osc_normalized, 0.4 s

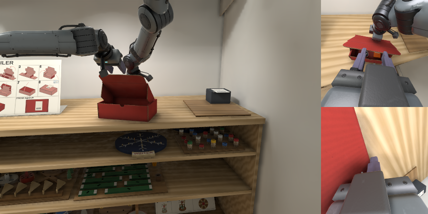R 629 -74 75, 37 1 -93, 92 -11 37, 0. L 421 -45 237, 84 -8 -54, -10 -100 0, 48. Base. Camera -542 -363 324, 96 13 -24, 14 -99 0

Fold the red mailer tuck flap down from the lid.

[0.000, 0.000, 0.000, 0.000, 0.000, 0.000, 1.00, 0.048, -0.008, -0.096, 0.001, 0.000, 0.033, -0.02, 0.000, 0.000, 0.000]
